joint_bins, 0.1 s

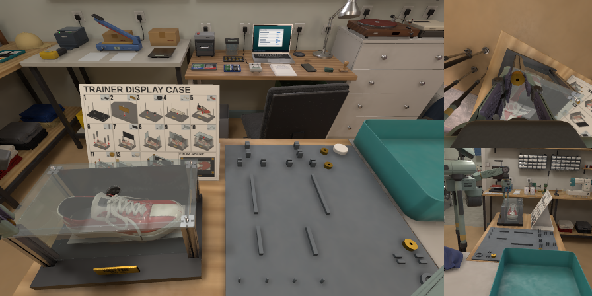R joints -90 107 67 110 65 104 66, 583 212 193, 0 -1 -100, 100 -5 0, 24. Torso joints 618. Base. Head -29 41. Camera 230 -40 535, 66 -36 -66, -48 -88 0

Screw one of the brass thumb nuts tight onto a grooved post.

128 129 129 128 128 127 170 32 128 128 128 128 128 128
